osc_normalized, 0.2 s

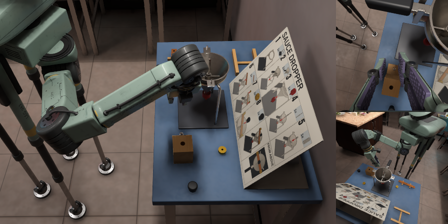R 645 21 1064, -26 28 -92, 77 63 -3, 26. Base. Camera 934 -579 1859, -29 54 -79, 90 44 -3

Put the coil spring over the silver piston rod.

[0.047, -0.055, -0.328, -0.016, -0.040, 0.052, 0.56, 0.000, 0.000, 0.000]
